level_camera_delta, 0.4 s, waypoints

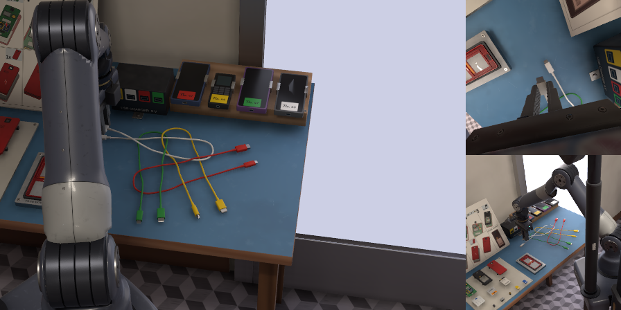R -270 1130 1250, 0 100 0, 30 0 95, 15. Base. Camera 1193, 1 70 72, 100 -1 0

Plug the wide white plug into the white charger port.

R521480534500592500486 B500500500
